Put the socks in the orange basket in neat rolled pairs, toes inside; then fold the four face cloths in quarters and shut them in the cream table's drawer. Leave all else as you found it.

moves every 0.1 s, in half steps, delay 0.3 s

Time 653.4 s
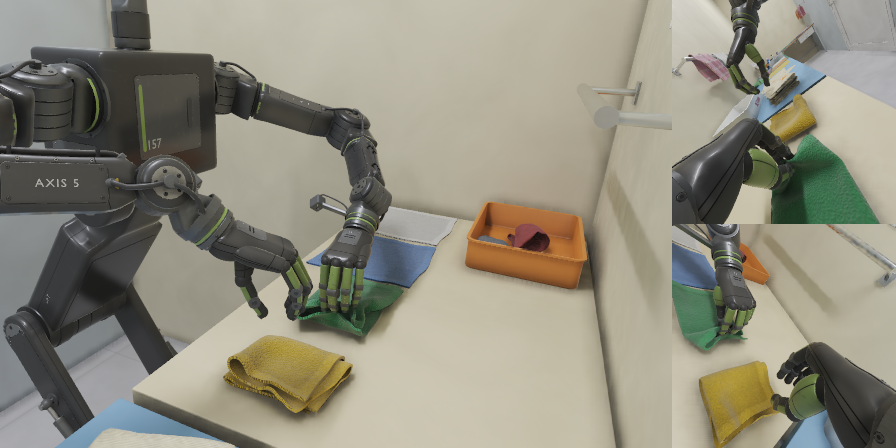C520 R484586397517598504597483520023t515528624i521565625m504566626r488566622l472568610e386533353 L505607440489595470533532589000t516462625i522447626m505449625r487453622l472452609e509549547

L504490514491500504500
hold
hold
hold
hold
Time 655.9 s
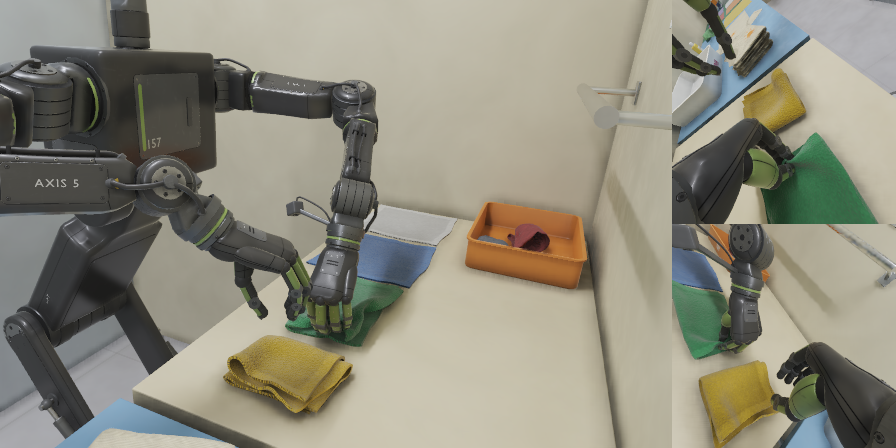C520 R484586397517598504597483520023t515528624i521565625m504566626r488566622l472568610e386533353 L502615432506598516533483593000t516462625i522448626m505449625r487453622l472452609e511529514

hold
hold
hold
L497494499t501482493i498511495r500499500l500499500
L496492495t500491496i498503498m499496500r499492501l498493501
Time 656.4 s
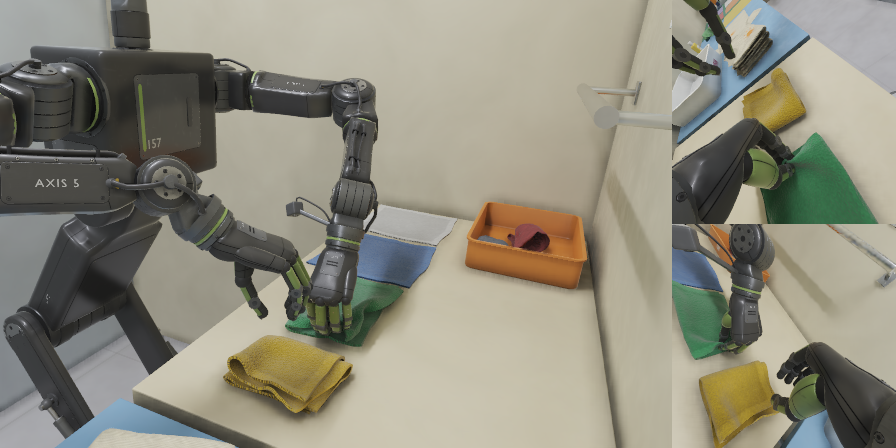C520 R484586397517598504597483520023t515528624i521565625m504566626r488566622l472568610e386533353 L502615432506598517533482593000t516462625i522448626m505449625r487453622l472452609e511528513

L496492495t500507499i499488500m499484501r499481501l499480501
L497496497t500518500i499482500m500480501r499475500l501475500
L497496497t500520501i500481499m500486500r501482499l502481499
L497496497t500512500i500488499m500490499l502491499
L497494499t500504500i500495500m500495500r501496499l501497499
L499494498r500498500
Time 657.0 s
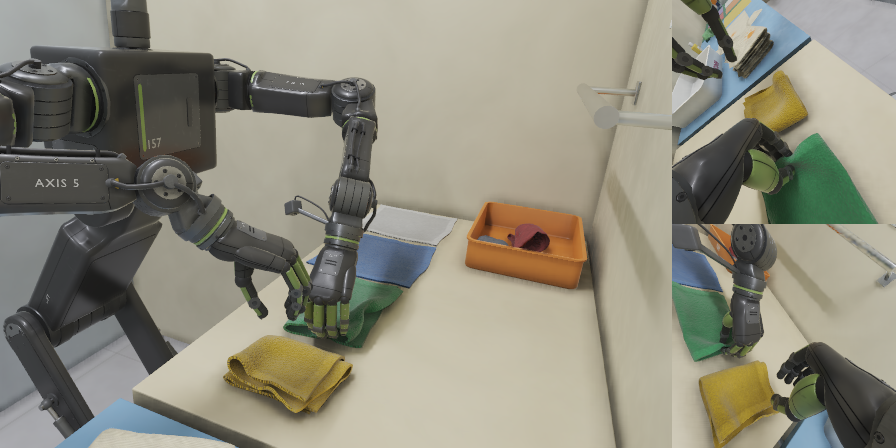C520 R484586397517598504597483520023t515528624i521565625m504566626r488566622l472568610e386533353 L501614431506598517533482593025t515473624i521433626m504432626r486431622l471429610e511528512

L497494497l500499500
L497494497
L497494497
hold
L497496499
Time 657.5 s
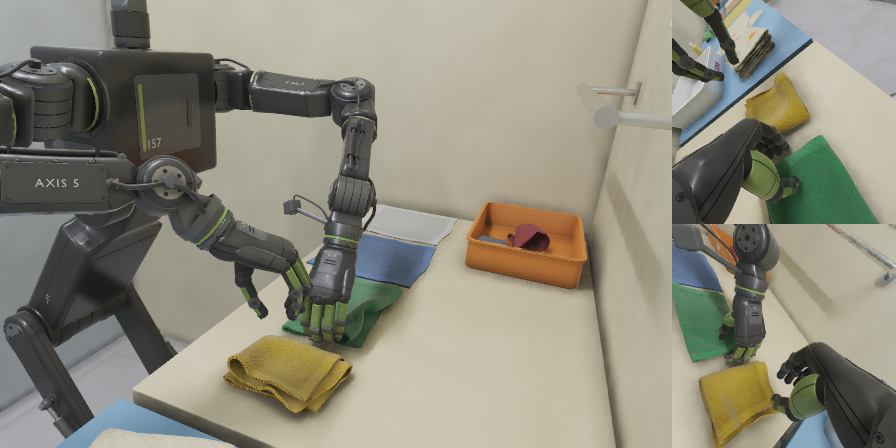C520 R484586397517598504597483520023t515528624i521565625m504566626r488566622l472568610e386533353 L501613430506598517533482593040t515481624i521425626m504426625r487425622l473423609e510527511

hold
hold
hold
L501490508496500502500
L501480513492500501500
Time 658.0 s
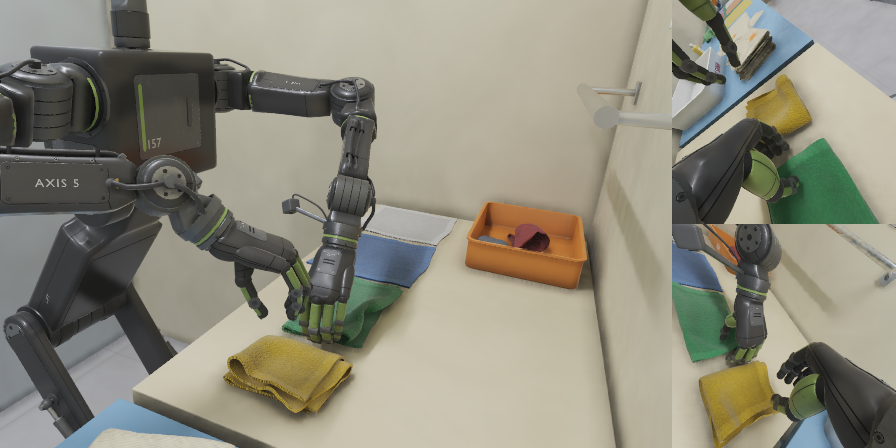C520 R484586397517598504597483520023t515528624i521565625m504566626r488566622l472568610e386533353 L500612429506598517533482593040t515481624i521425626m504426625r487425622l473423609e510527510

L503474516490500502500
L502476514491500504500
L502486510
L500494504
hold
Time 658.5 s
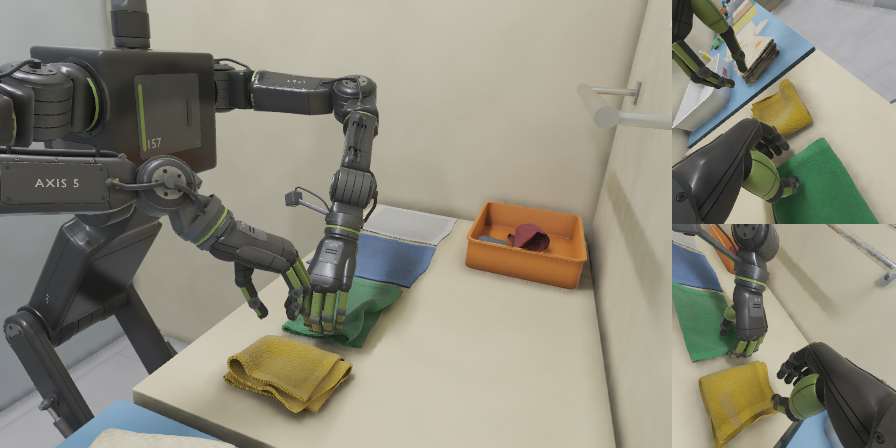C520 R484586398517598504597483520023t515528624i521565625m504566626r488566622l472568610e386533353 L501608431504599510533489594040t515481624i521425626m504426625r487425622l473423609e512526516

hold
L499504503
L499512503
L499520503
L499524503
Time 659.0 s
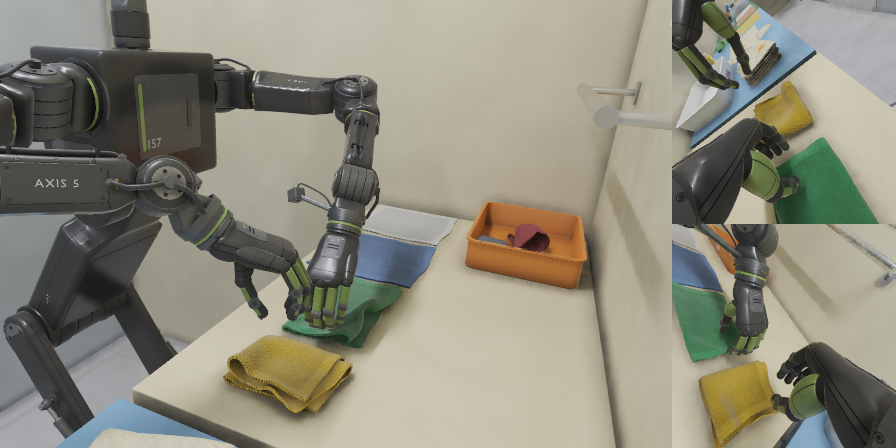C520 R484586397517598504597483520023t515528624i521565625m504566626r488566622l472568610e386533353 L501608431503599510533489594040t515481624i521425626m504426625r487425622l473423609e512526517

L501524502e498512495
L501524502
L499520503
L499516503
L499506503
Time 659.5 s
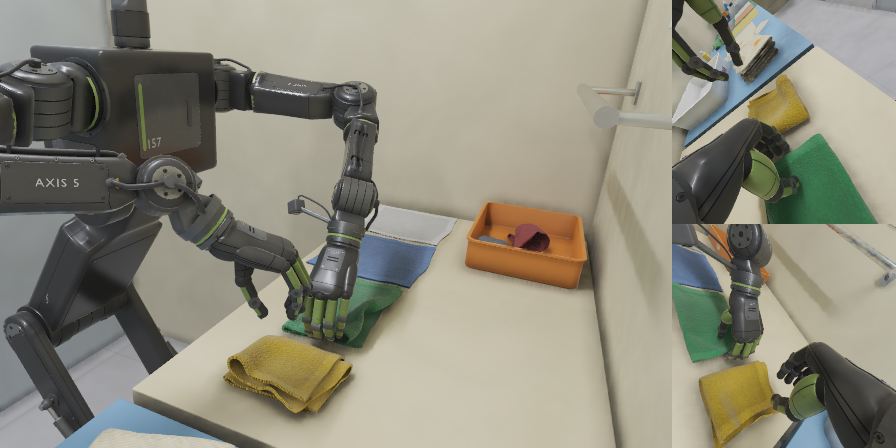C520 R484586397517598504597483520023t515528624i521565625m504566626r488566622l472568610e386533353 L501614431503599510533489594040t515481624i521425626m504426625r487425622l473423609e512530516

hold
hold
L501504508504500498500t500495500i500505500m500505500r500505500l500505500
L503504512505500498500
L502504514507500497500t500495500i500506500m500505500r500505500l500505500
L502504514507500497500t500495500i500505500m500505500r500506500l500505500
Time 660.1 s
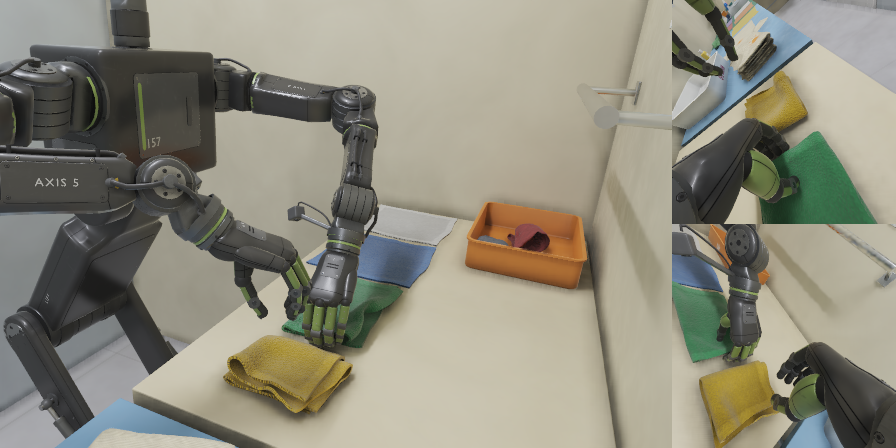C520 R484586398517598504597483520023t515528624i521565625m504566626r488566622l472568610e386533353 L501616431503599510533490594040t515481624i521426625m504426625r487425622l473423609e511532515

L501504513507500497500t500496500i500505500m500505500l500505500
L500504511507500497500t500496500i500505500m500505500r500506500l500505500
L500504511510500498500t500496500i500505500m500506500r500506500l500505500
L503504512512500497500t500496500i500505500m500506500r500506500l500505500
L502504510511500495500t500496500i500504500m500506500r500506500l500505500
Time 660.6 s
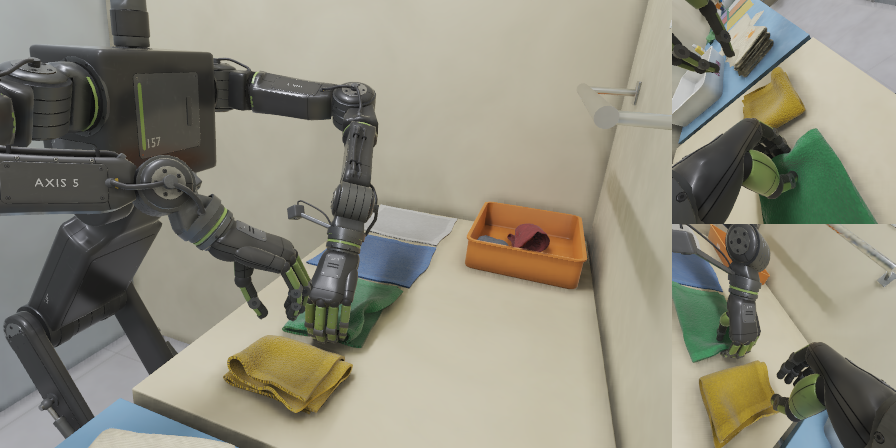C520 R484586397517598504597483520023t515528624i521565625m504566626r488566622l472568610e386533353 L502616433506599515533484593023t515473624i521434625m504435626r487434622l472432609e511530514

L501504508511500495500t500495500i500504500m500506500r500506500l500505500
Lt500495500i500504501m500506500r500506500l500505500
L501502506t500495500i500503501m500506500r500506500l500505500
Lt500494499i500504500m500506499r500506500l500505500
Lt500493499i500506499m500507499r500506499l500505500
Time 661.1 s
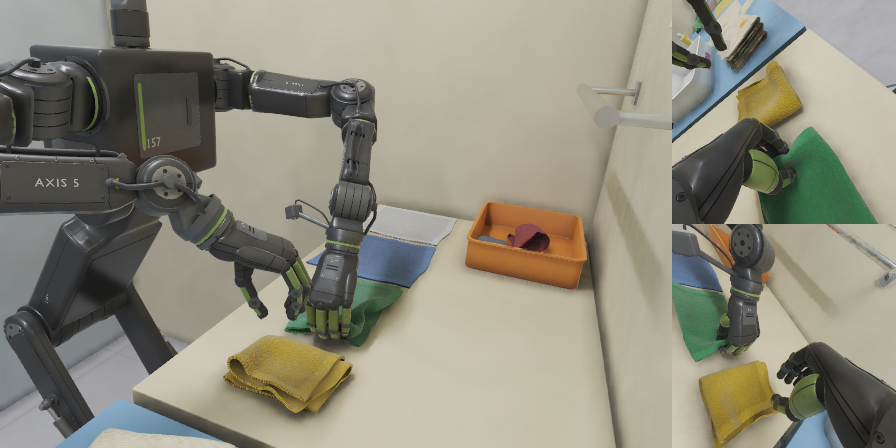C520 R484586397517598504597483520023t515528624i521565625m504566626r488566622l472568610e386533353 L503616434508597523532476592010t515468625i521442625m504443626r487443622l472440609e511528511

Lt500497499i500506499m500507499l501506500
Li500506499l501505500
Li500506499m500502499
Lt500489498i500503499m501504498
Lt501482495i499505497m501505497
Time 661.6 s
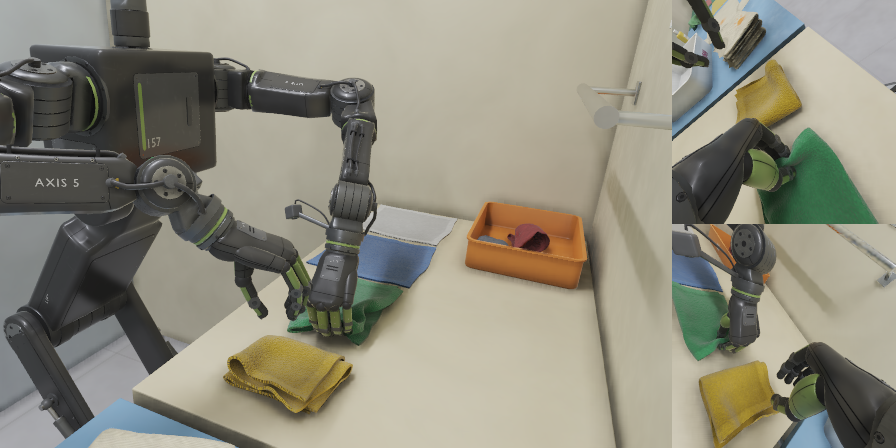C520 R484586397517598504597483520023t515528624i521565625m504566626r488566622l472568610e386533353 L503616434508597523532475591004t515468626i521448626m503450627r487453621l472449609e510528511

Lt502475492i499508496m501508496
Lt502475492i499509496
hold
hold
L498498505496500502500t502475492
L499494507493500503500
